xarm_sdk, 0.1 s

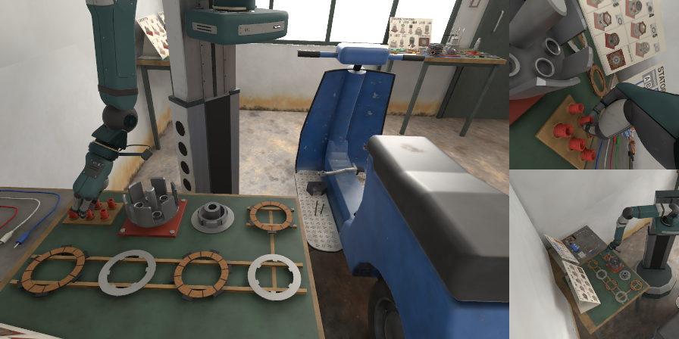R 159 -566 33, -31 -26 -91, 63 -78 1, 2, tips 15 35 124, 16 61 125, 6 44 72. Base. Camera 790 -666 499, -56 61 -55, 72 69 3
arm.set_servo_cartesian([159.2, -566.0, 33.2, 179.2, 24.0, 38.4])
arm.set_gripper_position(17)
arm.move_thumb(15.3, 35.3, 123.8)
arm.move_index(15.5, 60.6, 124.9)
arm.move_middle(6.2, 43.7, 72.0)
base.move(0.0, 0.0, 0.0)

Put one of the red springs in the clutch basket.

arm.set_servo_cartesian([159.3, -566.2, 43.1, 179.2, 24.0, 38.4])
arm.set_gripper_position(0)
arm.move_thumb(15.4, 43.3, 121.8)
arm.move_index(16.5, 52.6, 122.9)
arm.move_middle(6.2, 43.7, 69.0)
